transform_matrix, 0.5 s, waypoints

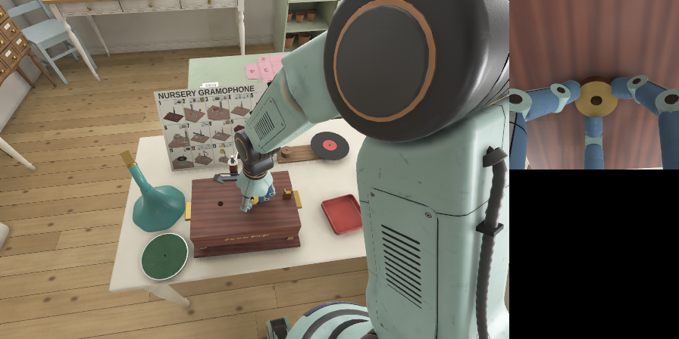R 379 157 146, 4 4 -100, 82 -57 1, 31, tips 0 -22 145, 22 13 146, -19 11 145. Base. Head -8 54. Camera 43 200 759, 58 -8 -81, -14 -99 0
matrix: 0.565 0.824 0.037 0.379 0.823 -0.567 0.038 0.157 0.053 0.009 -0.999 0.146; gripper: 0.031; thumb: 0.000 -0.022 0.145; index: 0.022 0.013 0.146; middle: -0.019 0.011 0.145
base: 0.000 0.000 0.000
head: -0.142 0.943

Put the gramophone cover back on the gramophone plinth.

matrix: 0.576 0.816 0.041 0.380 0.815 -0.578 0.051 0.157 0.065 0.004 -0.998 0.134; gripper: 0.015; thumb: 0.001 0.002 0.132; index: -0.015 -0.008 0.117; middle: 0.009 0.000 0.129
base: -0.001 0.000 0.000
head: -0.144 0.943
